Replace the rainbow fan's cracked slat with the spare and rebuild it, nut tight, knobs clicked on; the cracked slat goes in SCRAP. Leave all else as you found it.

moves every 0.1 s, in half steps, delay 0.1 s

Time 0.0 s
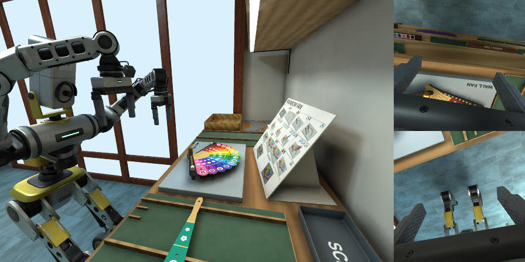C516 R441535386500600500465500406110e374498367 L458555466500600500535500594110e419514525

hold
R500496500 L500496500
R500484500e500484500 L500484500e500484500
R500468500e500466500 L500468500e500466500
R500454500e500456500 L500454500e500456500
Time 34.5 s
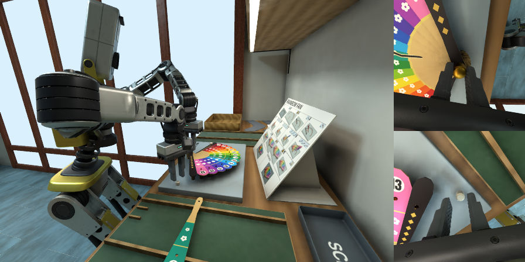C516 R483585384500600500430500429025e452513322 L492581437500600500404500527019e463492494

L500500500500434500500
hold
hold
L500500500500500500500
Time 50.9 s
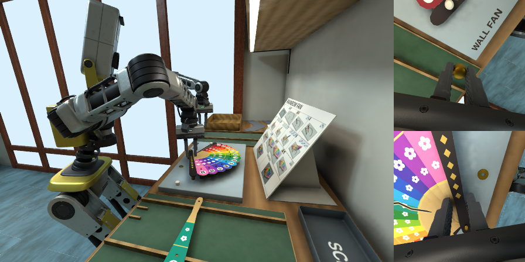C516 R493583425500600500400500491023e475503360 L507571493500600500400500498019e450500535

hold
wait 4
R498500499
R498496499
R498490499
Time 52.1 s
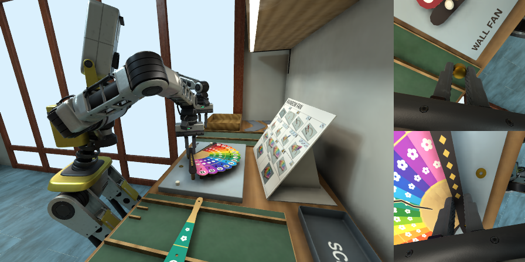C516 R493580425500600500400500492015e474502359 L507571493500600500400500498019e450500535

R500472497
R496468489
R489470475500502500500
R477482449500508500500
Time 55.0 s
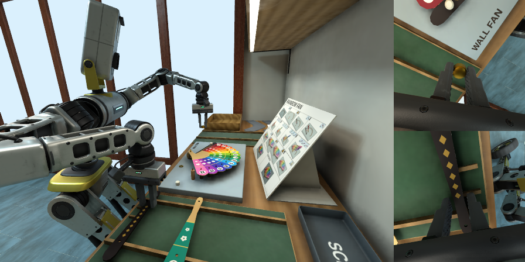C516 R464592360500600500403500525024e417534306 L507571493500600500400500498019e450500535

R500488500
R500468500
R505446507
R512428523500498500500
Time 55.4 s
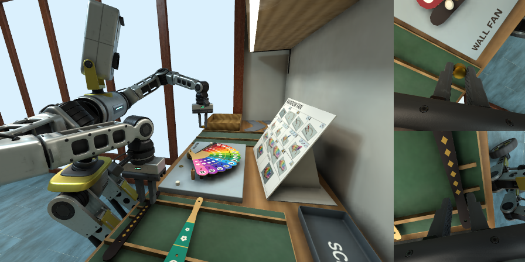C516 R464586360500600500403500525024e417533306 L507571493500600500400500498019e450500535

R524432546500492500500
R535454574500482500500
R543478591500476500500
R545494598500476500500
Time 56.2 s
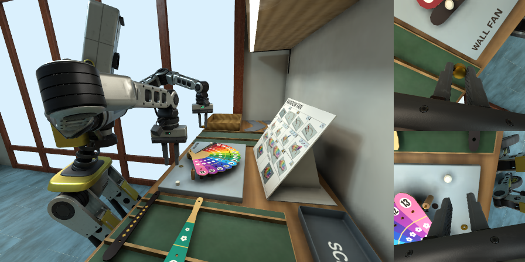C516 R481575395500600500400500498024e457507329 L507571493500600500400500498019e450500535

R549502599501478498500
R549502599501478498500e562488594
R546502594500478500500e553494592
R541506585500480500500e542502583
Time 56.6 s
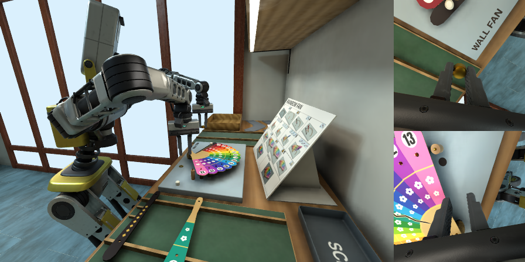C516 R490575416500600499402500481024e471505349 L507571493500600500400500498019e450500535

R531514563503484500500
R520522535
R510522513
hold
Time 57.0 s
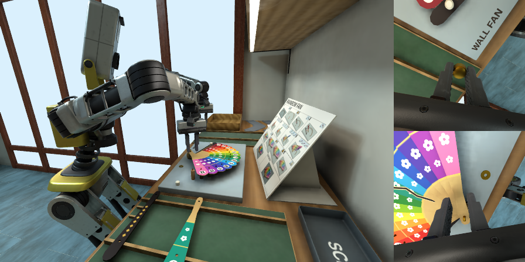C516 R495579425500600500403500474024e475507358 L507571493500600500400500498019e450500535

R501504498
hold
hold
R500512500
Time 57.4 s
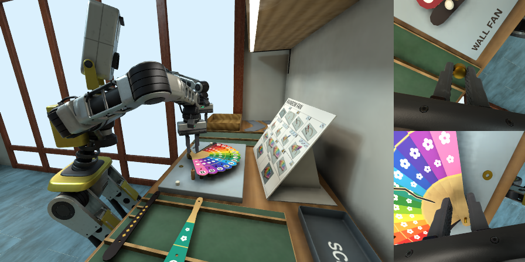C516 R495579425500600500403500475024e475507358 L507571493500600500400500498019e450500535

R500522500
R500522500
R500516500
R500510500
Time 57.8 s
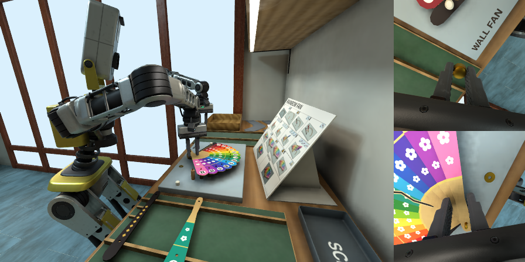C516 R495584425500600500403500475024e476509358 L507571493500600500400500498019e450500535

hold
R500502500
R500502500500498500476
hold
hold
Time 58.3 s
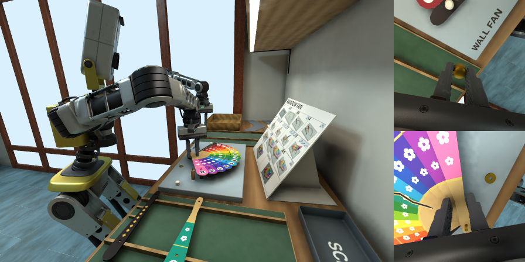C516 R495584425500600500403500474015e476510358 L507571493500600500400500498019e450500535

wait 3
R498500499
R498496499
R501492498
R500488500
R500488500
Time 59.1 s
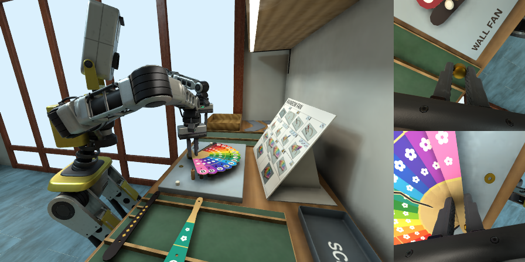C516 R495583425500600500404500474015e476509358 L507571493500600500400500498019e450500535

R500488500
R500488500
R500486500
R500480500
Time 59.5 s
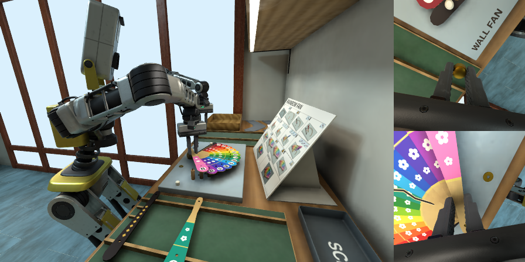C516 R495580425500600500404500474015e476508357 L507571493500600500400500498019e450500535

R500472497500502500500
R496468489500504500500
R492470475500506500500
R484482447500512500500
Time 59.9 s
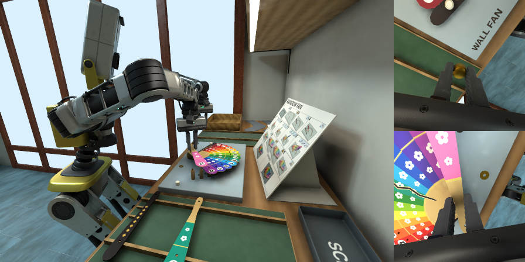C516 R494574423500600501403500476015e473505354 L507571493500600500400500498019e450500535

R478494421499516502500e463492429
R474500404499520502500
R471500402499522502500
R470500399498522499500
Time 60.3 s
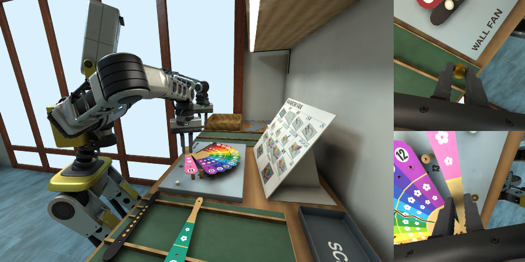C516 R489573404500600501401500490015e464505337 L507571493500600500400500498019e450500535

R470500399498522499500
R470500399499522502500
R472500400499522502500e417528427
R472500400499522502500
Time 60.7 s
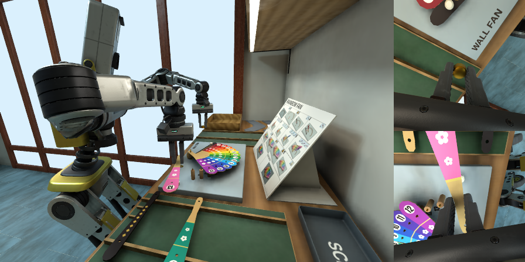C516 R483573382500600501400500506015e447511319 L507571493500600500400500498019e450500535

R470502399499522502500
R472516400497524500500
R474532410497522500500
R483556433499514502500
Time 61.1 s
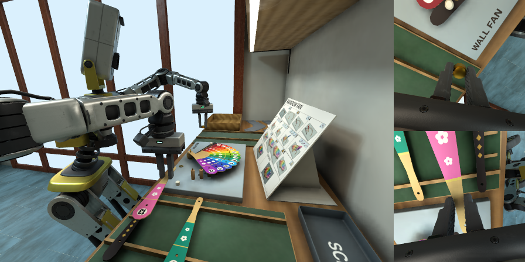C516 R477576362501600500403500523015e428524308 L507571493500600500400500498019e450500535

R490572460
R497568482
R500552494498500499500
R500534500
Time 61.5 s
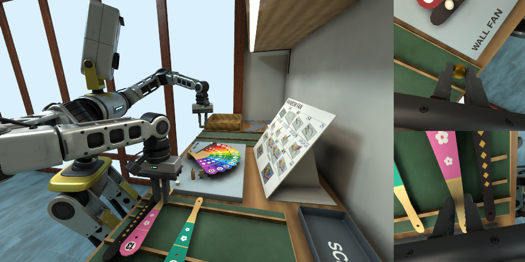C516 R475590357500600500403500525015e424529307 L507571493500600500400500498019e450500535

R500520500
R500508500
hold
R500500500
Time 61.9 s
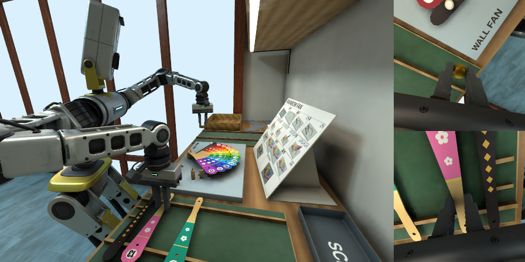C516 R475592357500600500403500525015e424529307 L507571493500600500400500498019e450500535

hold
R500500500500500500510
R500500500500500500509
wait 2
R500496500
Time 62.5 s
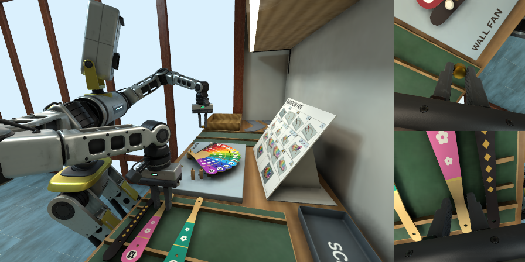C516 R475592357500600500403500525024e424530307 L507571493500600500400500498019e450500535

R500478500
R500456503
R504434517500498500500
R510426535500494500500
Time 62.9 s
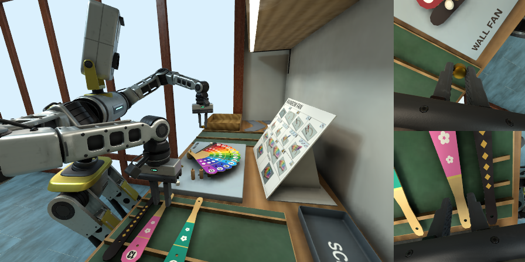C516 R475586357500600500403500525024e424528307 L507571493500600500400500498019e450500535

R521442562500482500500
R529468587500472500500
R533488601500468503500
R533496604502470501500e599444566
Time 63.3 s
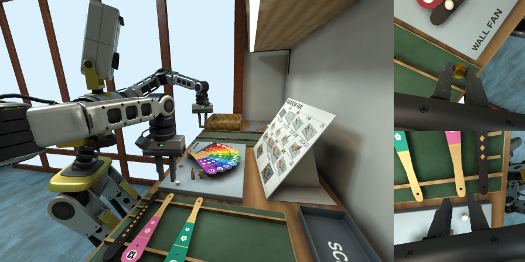C516 R480575372500600499401500510024e442517314 L507571493500600500400500498019e450500535

R533500607500470500500
R534500605501470498500
R534502605503470500500
R533502604501470498500
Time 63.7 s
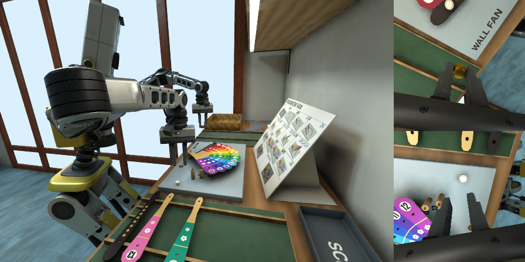C516 R487575394500600499401500488024e461510331 L507571493500600500400500498019e450500535

R531502605501470498500
R533500604501470498500e556490595
R532504595502472501500e544492590
R527508580500476500500e535502577
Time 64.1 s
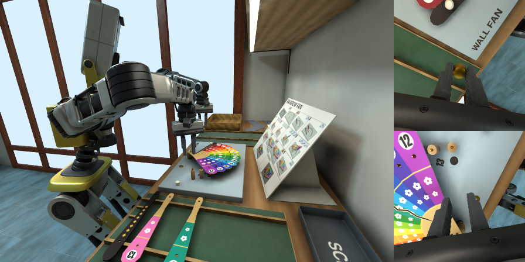C516 R494575416500600499406500467024e473507351 L507571493500600500400500498019e450500535

R517518551501484498500
R509524523
R505516507
R502506501
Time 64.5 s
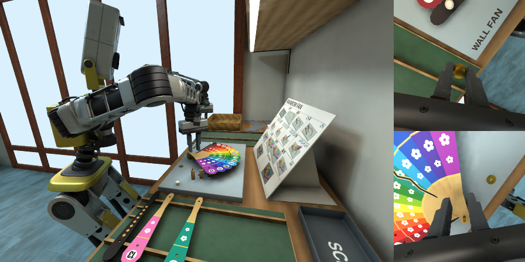C516 R497579426500600500409500458024e477510358 L507571493500600500400500498019e450500535

hold
hold
R501500498
hold
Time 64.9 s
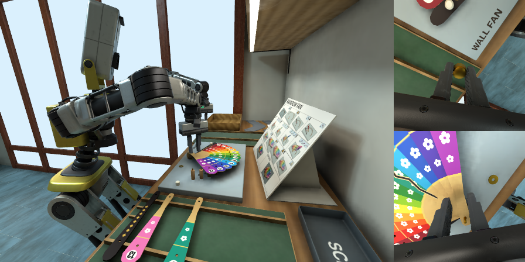C516 R497579426500600500409500458024e477510358 L507571493500600500400500498019e450500535

hold
R501500498
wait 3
R500512500
R500526500
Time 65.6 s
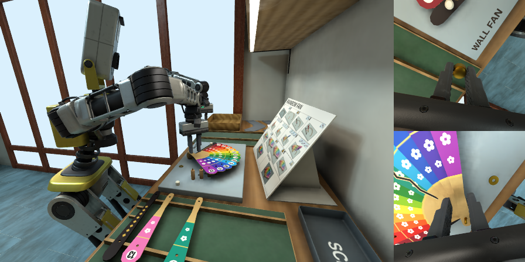C516 R497580426500600500409500458024e477510358 L507571493500600500400500498019e450500535

R499526502
R499518502
R500508500
R500504500
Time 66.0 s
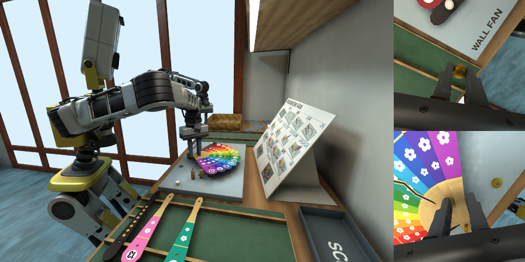C516 R497584426500600500409500458024e477512359 L507571493500600500400500498019e450500535

hold
R500502500500500500476
hold
hold
hold
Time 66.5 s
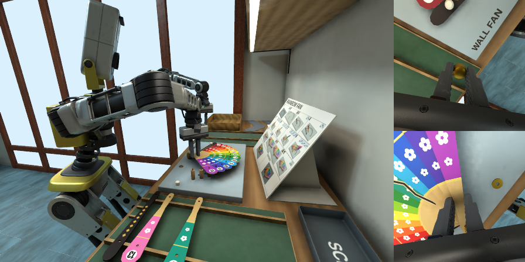C516 R497584426501600500409501458015e477512359 L507571493500600500400500498019e450500535

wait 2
R498498499
R498496499
R501490498
R500486500
R500486500
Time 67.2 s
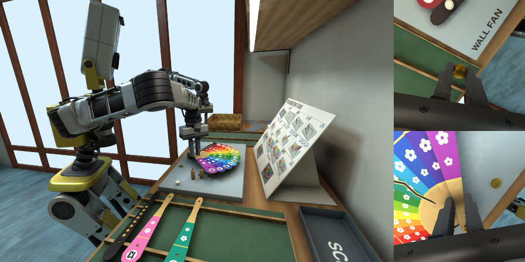C516 R497583426500600500409500458015e477512358 L507571493500600500400500498019e450500535

R500488500
R500488500
R500486500
R500480500
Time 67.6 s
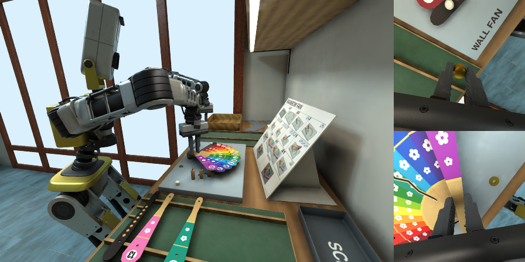C516 R497580426500600500409500458015e477510358 L507571493500600500400500498019e450500535

R500472497
R499468489500504500500
R496470473500508500500
R491482443499516502500
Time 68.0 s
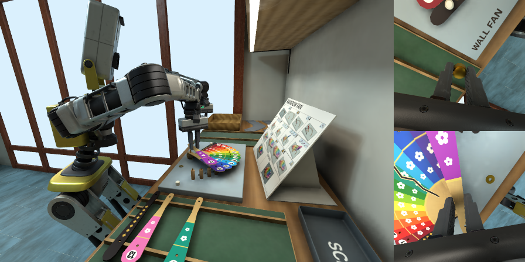C516 R497574423500600500408500461015e475508355 L507571493500600500400500498019e450500535

R487492416499522502500e463492426
R485500401500526500500e452496415
R486500396500528500500
R484500395499530502500
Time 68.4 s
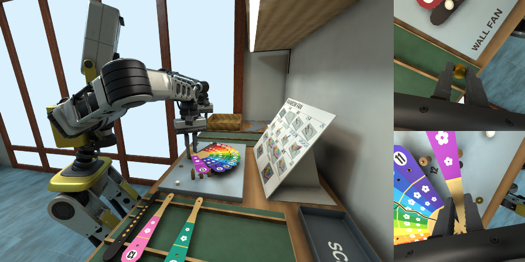C516 R494573403501600500402501478015e465508338 L507571493500600500400500498019e450500535

R483500394499530502500
R483500394500530500500
R484500392499530502500
R485500393499528502500
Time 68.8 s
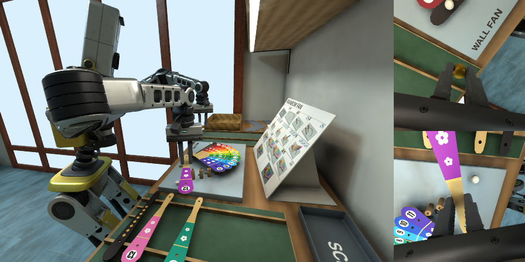C516 R490573380500600501400500500015e450514320 L507571493500600500400500498019e450500535

R486502396497528500500e423528448
R486514399497532500500
R487530407498532499500
R490556431500520500500
